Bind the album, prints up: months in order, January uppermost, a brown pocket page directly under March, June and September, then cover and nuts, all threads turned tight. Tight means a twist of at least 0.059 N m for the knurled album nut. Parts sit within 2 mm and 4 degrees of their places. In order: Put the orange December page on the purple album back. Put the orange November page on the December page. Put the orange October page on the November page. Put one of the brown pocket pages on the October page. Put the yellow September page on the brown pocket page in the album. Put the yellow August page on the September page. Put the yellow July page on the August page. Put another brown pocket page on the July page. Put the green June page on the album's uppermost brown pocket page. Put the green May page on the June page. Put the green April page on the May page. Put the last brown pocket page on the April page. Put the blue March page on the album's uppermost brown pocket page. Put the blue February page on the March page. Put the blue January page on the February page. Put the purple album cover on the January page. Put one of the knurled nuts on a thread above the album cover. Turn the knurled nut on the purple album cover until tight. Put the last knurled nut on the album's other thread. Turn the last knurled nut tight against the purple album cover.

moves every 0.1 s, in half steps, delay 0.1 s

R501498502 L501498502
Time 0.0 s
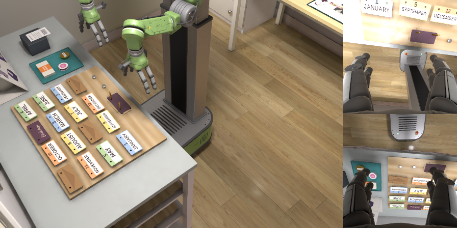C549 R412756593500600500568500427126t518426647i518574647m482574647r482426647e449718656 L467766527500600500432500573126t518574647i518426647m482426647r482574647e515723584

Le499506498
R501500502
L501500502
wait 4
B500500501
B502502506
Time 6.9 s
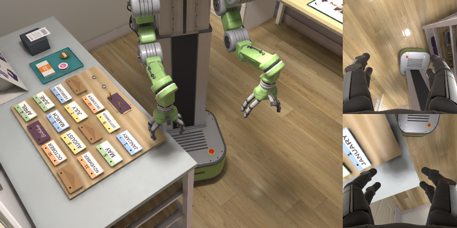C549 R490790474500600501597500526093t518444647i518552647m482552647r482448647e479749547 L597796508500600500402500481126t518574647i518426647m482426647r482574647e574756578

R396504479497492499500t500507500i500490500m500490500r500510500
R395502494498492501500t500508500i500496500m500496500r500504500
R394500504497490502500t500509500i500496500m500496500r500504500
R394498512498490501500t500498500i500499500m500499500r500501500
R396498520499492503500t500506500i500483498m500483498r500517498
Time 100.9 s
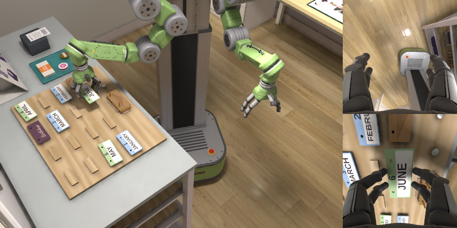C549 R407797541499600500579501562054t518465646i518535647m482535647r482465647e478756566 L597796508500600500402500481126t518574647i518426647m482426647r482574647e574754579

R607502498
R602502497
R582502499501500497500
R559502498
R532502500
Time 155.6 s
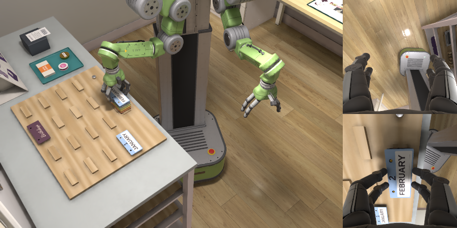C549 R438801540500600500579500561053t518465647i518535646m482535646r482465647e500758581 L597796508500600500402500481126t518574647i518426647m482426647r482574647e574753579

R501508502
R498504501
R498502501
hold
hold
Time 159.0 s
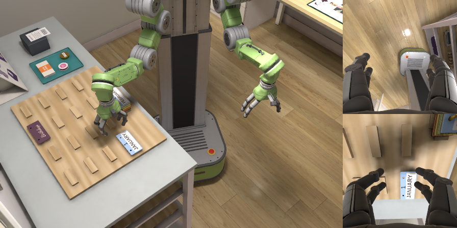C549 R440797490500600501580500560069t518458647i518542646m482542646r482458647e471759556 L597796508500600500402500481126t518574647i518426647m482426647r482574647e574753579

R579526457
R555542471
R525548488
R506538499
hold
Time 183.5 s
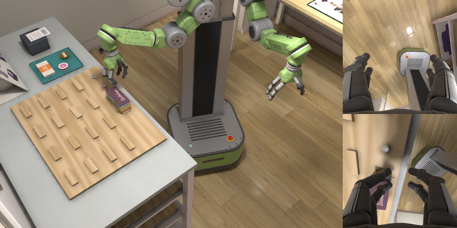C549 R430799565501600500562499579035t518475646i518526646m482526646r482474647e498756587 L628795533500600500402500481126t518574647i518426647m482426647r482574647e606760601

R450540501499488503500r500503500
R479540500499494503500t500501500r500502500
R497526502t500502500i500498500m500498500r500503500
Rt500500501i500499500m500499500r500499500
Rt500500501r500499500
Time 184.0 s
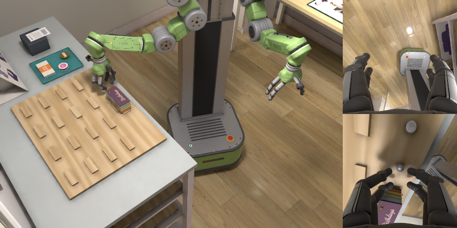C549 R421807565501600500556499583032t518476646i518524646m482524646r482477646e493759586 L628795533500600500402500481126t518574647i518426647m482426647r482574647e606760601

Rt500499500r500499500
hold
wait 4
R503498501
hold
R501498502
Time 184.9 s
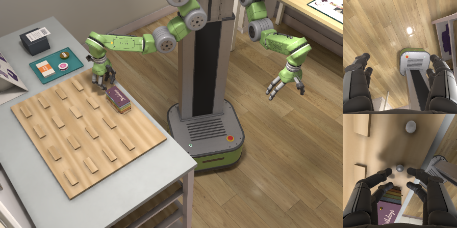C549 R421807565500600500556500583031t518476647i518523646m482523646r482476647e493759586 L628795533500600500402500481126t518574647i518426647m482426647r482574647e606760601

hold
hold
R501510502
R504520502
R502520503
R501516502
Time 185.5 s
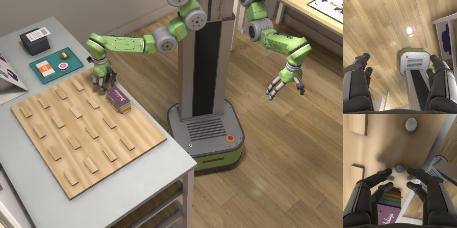C549 R421810565500600500556500583031t518476647i518523646m482523646r482476647e494760586 L628795533500600500402500481126t518574647i518426647m482426647r482574647e606760601

R500512500
R500508500
hold
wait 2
Rt500506500i500495500m500495500r500505500
Rt500511500i500490500m500490500r500511500
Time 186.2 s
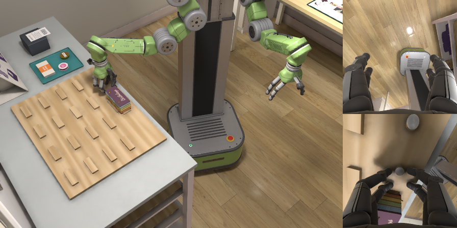C549 R421813565500600500556500583031t518476647i518523646m482523646r482476647e494761586 L628795533500600500402500481126t518574647i518426647m482426647r482574647e606760601

Rt500503499i500496499m500496499r500505499
Rt500501500i500500501m500499500r500501500
Rt500501500i500501500m500497500r500503500
Rt500504499i500497499m500497499r500504499
Rt500507498i500491497m500492498r500509497
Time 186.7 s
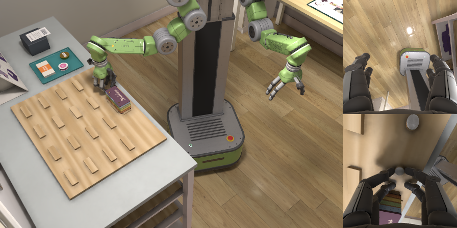C549 R421813565500600500556500583021t518482647i518519647m482517646r482483646e494761586 L628795533500600500402500481126t518574647i518426647m482426647r482574647e606760601

Rt500503500i500496500m500498500r500502500
Rt500501500i500499500r500501500
Rt500505498i500494498m500497499r500504499
Rt500507497i500490496m500492497r500508497
hold
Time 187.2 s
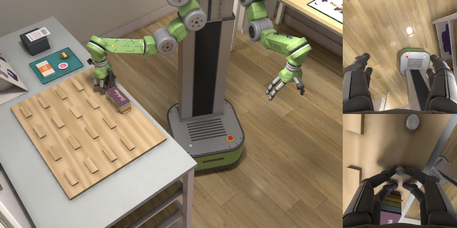C549 R421812565500600500556500583015t518485646i518517646m482512645r482490645e494761586 L628795533500600500402500481126t518574647i518426647m482426647r482574647e606760601

R501490502t500507497i500489496m500494498r500506498
R501476502
R504454500500480500500t500508498
R507432496500444500500
R521430481500416500500
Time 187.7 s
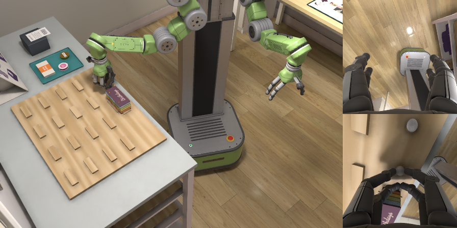C549 R421805565500600500546500589014t518486646i518516646m482507644r482494643e494757586 L628795533500600500402500481126t518574647i518426647m482426647r482574647e606760601

R545452458500406500500
R561476442502404499500e533484502
R569490435501404497500e533496504
R571500434499404498500e529500506
R571502434499404498500e525500507
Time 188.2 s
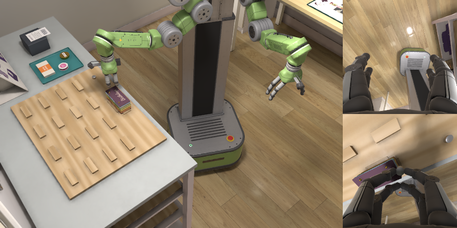C549 R433796553500600501469499595014t518486647i518516646m482507644r482494643e500752586 L628796533500600500402500481126t518574647i518426647m482426647r482574647e606760601

R559502443499420498500
R547500457499446498500
R529500474499472498500
R513500490499488498500
R502500499
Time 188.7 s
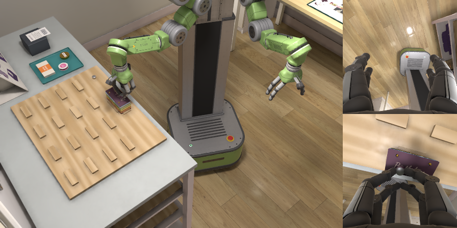C549 R448796539500600501419499558014t518486647i518516646m482507644r482494643e505751587 L628796533500600500402500481126t518574647i518426647m482426647r482574647e606760601

hold
hold
hold
hold
hold
R494500494
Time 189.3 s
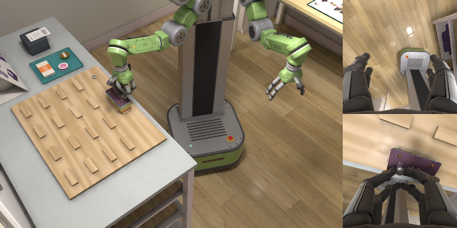C549 R448797539500600501418500558014t518486647i518516646m482507644r482494643e505751587 L628796533500600500402500481126t518574647i518426647m482426647r482574647e606760601

R490500487
R487502482
R484504479
R485502481
R489500485
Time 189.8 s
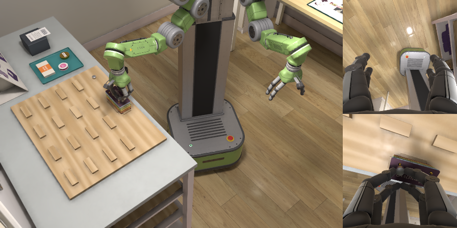C549 R444797534500600501418500558014t518486647i518516646m482507644r482494643e500752583 L628795533500600500402500481126t518574647i518426647m482426647r482574647e606760601

R496498493
R500498500
hold
hold
R499500503
R499502503
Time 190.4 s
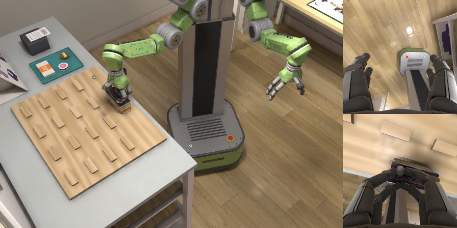C549 R444797533500600501418500558014t518486647i518516646m482507644r482494643e499752583 L628796533500600500402500481126t518574647i518426647m482426647r482574647e606760601

R501504502
R501504502
R501504502
R499504503
hold
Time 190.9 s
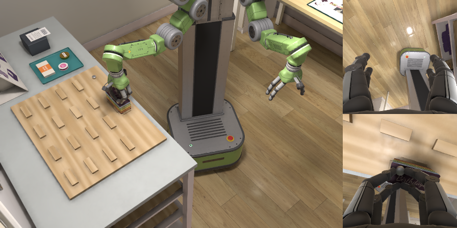C549 R444799533500600501418500558014t518486647i518516646m482507644r482494643e499752583 L628795533500600500402500481126t518574647i518426647m482426647r482574647e606760601

hold
hold
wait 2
R504500500500524500500i500491497m500498499r500502499
R507500496500552500500t500507497i500492498r500501500
R508500491500578500500t500506497m500499500
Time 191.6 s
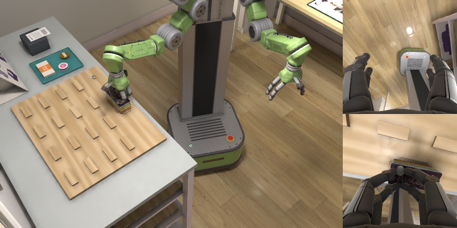C549 R444799532500600501431500572014t518486647i518517646m482507644r482494644e499754583 L628795533500600500402500481126t518574647i518426647m482426647r482574647e606760601

R509500488500600500500i500493498
R505498485500610500500t500505498r500501500
R502498483500612500500m500499500
R497500483500612500500e490512487
R494500485498612501500t500505498r500500499e491502489
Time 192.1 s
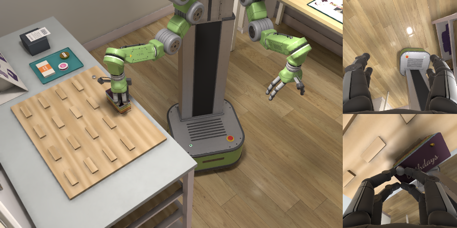C549 R445799528500600500524499597015t518486646i518517646m482508644r482493644e497758580 L628795533500600500402500481126t518574647i518426647m482426647r482574647e606760601

R490498487500610500500i500493498e490498490
R490498490500612500500m500500499e488500486
R486498492500612500500e489502488
R484500496500612500500e488500491
R481498499500612500500e488498491
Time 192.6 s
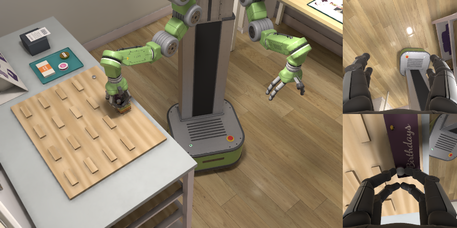C549 R441799525501600500596499527015t518486646i518517646m482508644r482493643e494758576 L628795533500600500402500481126t518574647i518426647m482426647r482574647e606760601

R483498503500612500500e489502493
R483498507499612503500e491502496
R484498509501612502500e495500499
R486500512500612500500e496500500
R488500516500612500500e498500504
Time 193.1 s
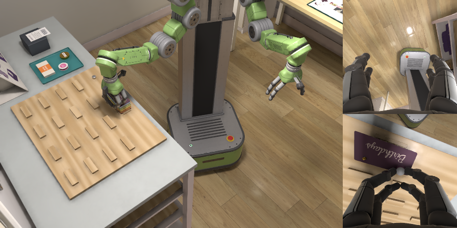C549 R437799526500600500570500429015t518486646i518517646m482508644r482493643e491758575 L628796533500600500402500481126t518574647i518426647m482426647r482574647e606760601

R492498518500612500500e501500506
R496498521500612500500e505500509
R500498521501612502500e508500509
R505498520501612502500e509500511
R507498519500612500500e511500512
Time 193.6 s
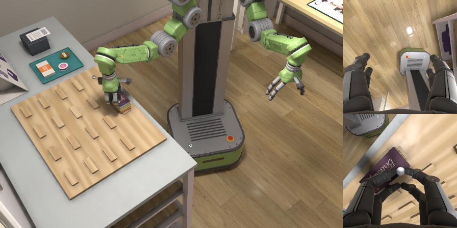C549 R436799531500600501473501404015t518486646i518517647m482508644r482493643e493758578 L628795533500600500402500481126t518574647i518426647m482426647r482574647e606760601

R510500517500612500500e511500512
R514500513500612500500e513502511
R515498510500610500500e512506509
R514498508500592500500
R512500505500570500500
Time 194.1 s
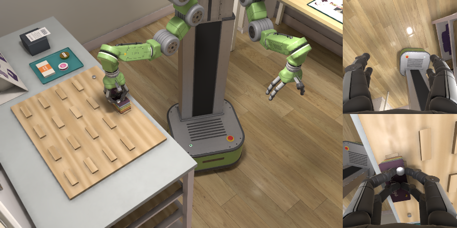C549 R440799534500600500404500471015t518486646i518517646m482508644r482493643e496760580 L628796533500600500402500481126t518574647i518426647m482426647r482574647e606760601

R506498503500538500500
hold
R501500502500502500500
hold
hold
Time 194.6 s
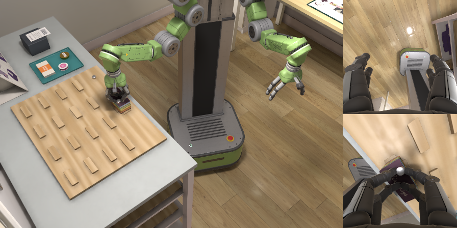C549 R440799534500600501401500489015t518486646i518517646m482508644r482493643e496761581 L628796533500600500402500481126t518574647i518426647m482426647r482574647e606760601

R499498503t500503499i500494498
R499498503500498500500t500501499i500498499
Rt500499500i500501500m500501500r500499500
R501498502500498500500t500499500i500502500m500502500r500498500
R501496502t500499500i500502500m500503500r500497500
R498494501498496501500t500498500i500503500m500503500r500497500
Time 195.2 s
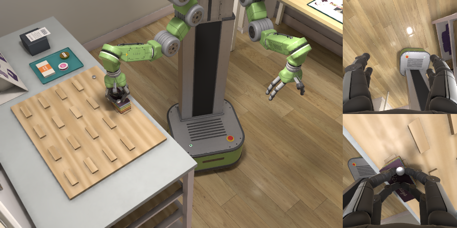C549 R440799534500600501401500487019t518484646i518519647m482510644r482492643e496761580 L628795533500600500402500481126t518574647i518426647m482426647r482574647e606760601

R497492502498484501500t500496500i500504500m500504500r500496500
R496492500500464500500i500502500
R492494498500434500500t500497500m500505501r500494501e496472498 Le500502500
R486496496500406500500i500499500m500506502r500493502
R486498492500394500500m500506502r500493502
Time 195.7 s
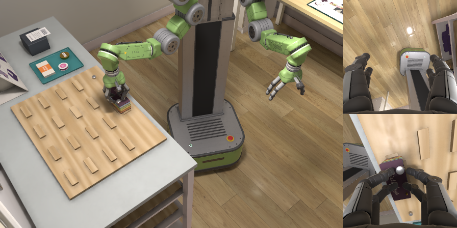C549 R439797533500600500413500451026t518480646i518522647m482515644r482486644e496757580 L628795533500600500402500481126t518574647i518426647m482426647r482574647e606760601

R489498488500392500500t500499500m500505502r500495502
R492498486500392500500
R495498487500390500500r500498501
R498498485500390500500
R503498485499390498500
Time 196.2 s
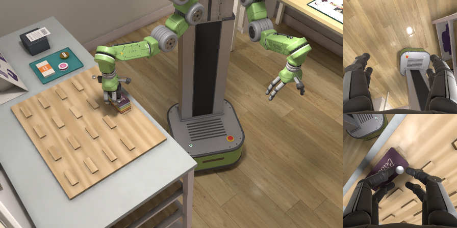C549 R436797530500600501498501400026t518479646i518521647m482520646r482480646e493752578 L628796533500600500402500481126t518574647i518426647m482426647r482574647e606760601

R505498485499392498500e499496494
R508498486498392501500e501502497
R512498489498390501500e504502500
R515498494500392500500e505500501
R517500497500392500500e508502502
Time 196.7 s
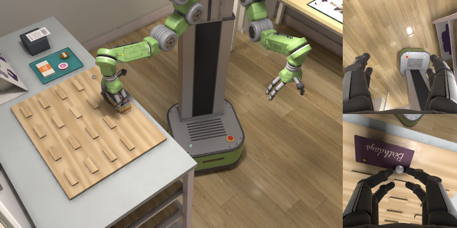C549 R438797525500600500590500456026t518479646i518521647m482520646r482480646e493750577 L628796533500600500402500481126t518574647i518426647m482426647r482574647e606760601

R517498497500390500500e509504504
R519498501500392500500e510506506
R519498505500392500500e511504507
R517498509500390500500e510502510
R513498511500390500500e510502510
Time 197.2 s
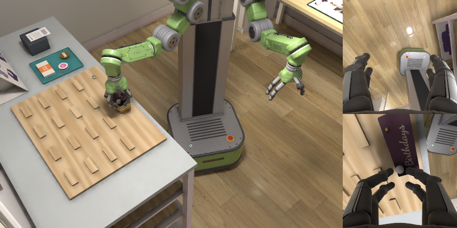C549 R443797525500600500584500555026t518479646i518521647m482520646r482480646e496751579 L628795533500600500402500481126t518574647i518426647m482426647r482574647e606760601

R511500515500390500500e510504510
R510498517500390500500e510502510
R507498519500392500500e509500511
R502498520499392498500e508502509
R498498517500392500500e504502507
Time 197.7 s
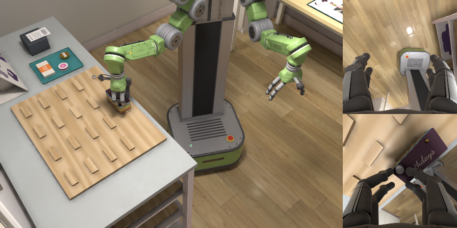C549 R445797529500600500506500600026t518479646i518521647m482520646r482480646e499751581 L628796533500600500402500481126t518574647i518426647m482426647r482574647e606760601

R497500518500394500500e503502505
R493502516500402500500e502498503
R493502511500414500500e501494502
R493504508500438500500e500498500
R497506506500462500500e500506500
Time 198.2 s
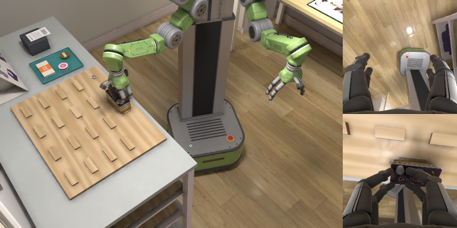C549 R443798533500600500423500564026t518479646i518521647m482520646r482480646e499751583 L628796533500600500402500481126t518574647i518426647m482426647r482574647e606760601

R500502504500484500500
hold
R501498502500500500500
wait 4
R498500501t500505500i500495500m500496500r500504500
R498500501500502500500
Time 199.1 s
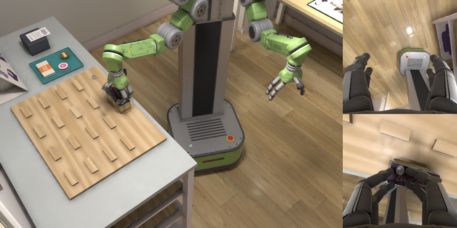C549 R443798533500600500418500558026t518479646i518521647m482520646r482480646e499752583 L628795533500600500402500481126t518574647i518426647m482426647r482574647e606760601

Ri500495500m500496500r500504500
R501500502500504500500i500499500m500499500r500501500
R501502502500512500500t500503499i500495498m500495499r500505499
R503500498500528500500t500505498i500492497m500493498r500507498
R506500494500564500500t500506498
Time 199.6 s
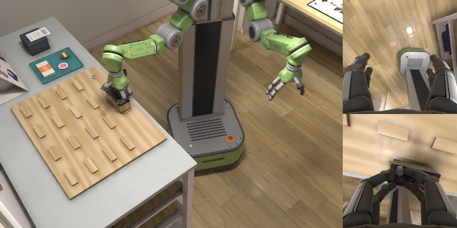C549 R443799533500600500423500564016t518484646i518516646m482515646r482485646e499752583 L628795533500600500402500481126t518574647i518426647m482426647r482574647e606760601

R508500491500596500500
R508498486500610500500m500498499r500502499
R504498484500614500500
R500500484500616500500i500493498
R496498486500616500500e490508487
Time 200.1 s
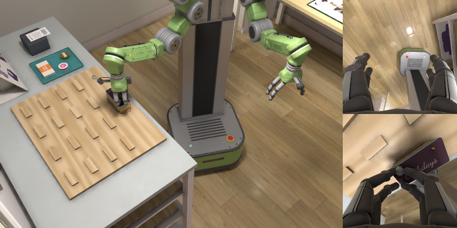C549 R445799528500600500517500599015t518485646i518516646m482510644r482491644e497758580 L628795533500600500402500481126t518574647i518426647m482426647r482574647e606760601

R492498486500614500500e491498489
R490500487500614500500e489498488
R488500491500614500500e489500488
R485498495500614500500e490500490
R485498497500614500500e488502491
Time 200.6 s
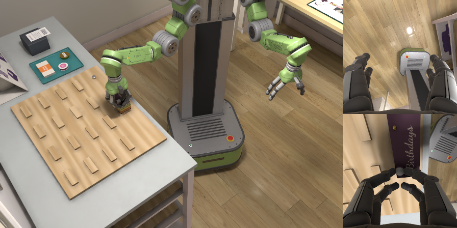C549 R442799525501600500591499542015t518485646i518516646m482509644r482491644e495758577 L628795533500600500402500481126t518574647i518426647m482426647r482574647e606761601

R484500500500614500500e489500493
R483498503501612502500e491498496
R483498507501614502500e492500498
R486498512500614500500e496500500
R488498516498614501500e498500504
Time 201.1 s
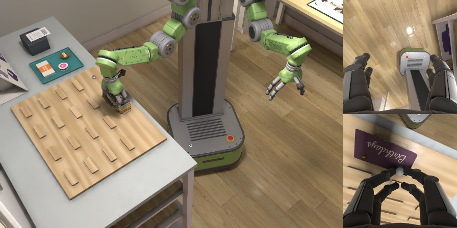C549 R438799526500600501580500439015t518485646i518516646m482509644r482491644e492758575 L628796533500600500402500481126t518574647i518426647m482426647r482574647e606761601

R491500517500614500500e501502506
R495500519500614500500e501500506
R498498520500614500500e505502509
R502498520500614500500e508502509
R506498518500614500500e510502510
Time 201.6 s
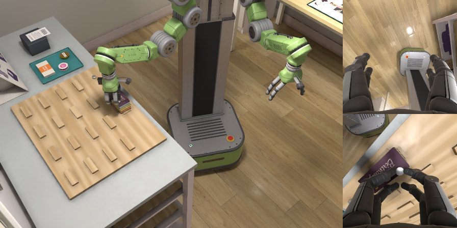C549 R436799530500600500484500401015t518485646i518516646m482509644r482491644e492758577 L628796533500600500402500481126t518574647i518426647m482426647r482574647e606761601

R509498516501614502500e511500512
R513500515500614500500e513500511
R514498513500610500500e512504509
R512498509500594500500e508508507
R510498506500570500500
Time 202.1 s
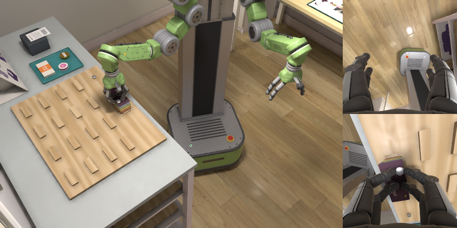C549 R439799533500600500406500465015t518485646i518516646m482509644r482491644e495759580 L628796533500600500402500481126t518574647i518426647m482426647r482574647e606761601

R506500503500540500500
hold
hold
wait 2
Rt500504499i500494498
R499498503500498500500t500501500i500498500
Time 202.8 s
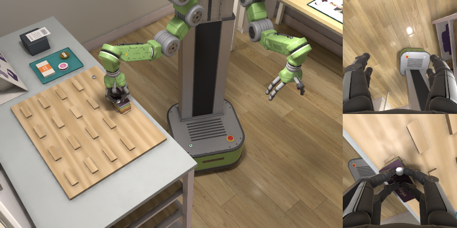C549 R440799534500600500401500489015t518485646i518516646m482509644r482491644e496760580 L628796533500600500402500481126t518574647i518426647m482426647r482574647e606761601

Rt500499500i500501500m500501500r500499500
R499498503500498500500t500499500i500502500m500502500r500498500
Rt500498499m500503500r500497500
R501494502500496500500t500498499i500503499m500503500r500497500
R498492501500484500500t500497499i500503500m500504500r500496500
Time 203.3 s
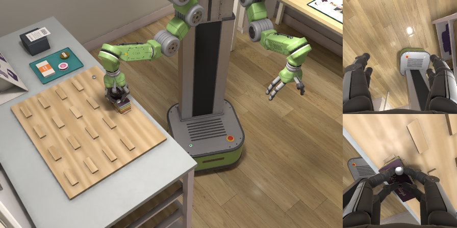C549 R440799534500600500401500487019t518482646i518517646m482511644r482489644e496760580 L628796533500600500402500481126t518574647i518426647m482426647r482574647e606761601

R496492500500464500500t500498500i500503500m500505501r500495501
R492494498500434500500m500506502r500494502e497478499
R488496495500406500500t500499501m500505502r500495502
R486498492499394498500m500504502r500496502
R490500490499390498500m500503501r500497501
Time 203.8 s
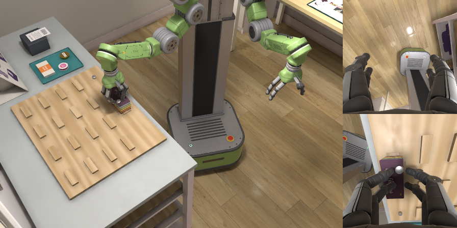C549 R437797533500600501424501435025t518479646i518520646m482518646r482482646e495755580 L628796533500600500402500481126t518574647i518426647m482426647r482574647e606760601

R493498488498390501500
R496498486498392501500
R498498485500392500500
R503498485500390500500
R506498487498390501500e500496496
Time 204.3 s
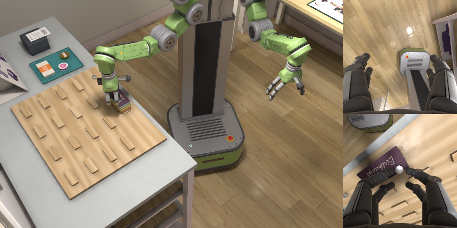C549 R436797528500600501528500404026t518479647i518520646m482520646r482480647e493750577 L628796533500600500402500481126t518574647i518426647m482426647r482574647e606760601

R509498488498390501500e501504497
R511498491500392500500e503500498
R514498492500392500500e504500500
R516500495500392500500e506504503
R518500499500392500500e509504504
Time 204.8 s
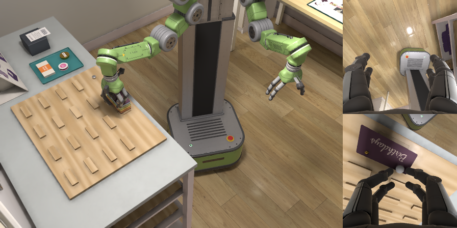C549 R439797525500600500594500465026t518479647i518520646m482521646r482480647e493750577 L628796533500600500402500481126t518574647i518426647m482426647r482574647e606760601

R517498502500390500500e510502506
R516498504500390500500e509504508
R517498509500392500500e510504510
R514498513500392500500e511502512
R511498515500390500500e511502512
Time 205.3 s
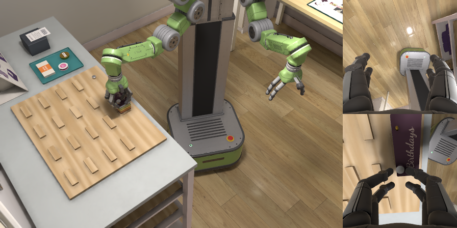C549 R443797526500600500578500563026t518479647i518520646m482521646r482480647e496751579 L628795533500600500402500481126t518574647i518426647m482426647r482574647e606761601

R509498516500390500500e509502511
R506500518500390500500e508502509
R502500520500390500500e507504508
R499498519500392500500e504502507
R497498518502392499500e503500505
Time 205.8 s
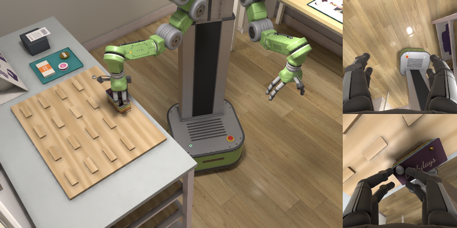C549 R445797530500600500476500597026t518479647i518520646m482521647r482480647e499752582 L628796533500600500402500481126t518574647i518426647m482426647r482574647e606761601

R495502515502402499500
R493506511500416500500e501498502
R493506508499438498500e501504502
R497506506500462500500
R499502503500482500500
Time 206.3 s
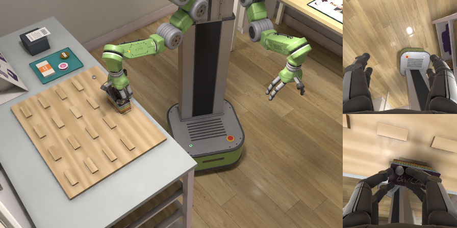C549 R443799533500600500420500560026t518479647i518520646m482521646r482480647e499752583 L628795533500600500402500481126t518574647i518426647m482426647r482574647e606761601

R501500502
hold
hold
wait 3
R499498503500502500500t500505500i500496500m500495500r500505500
hold
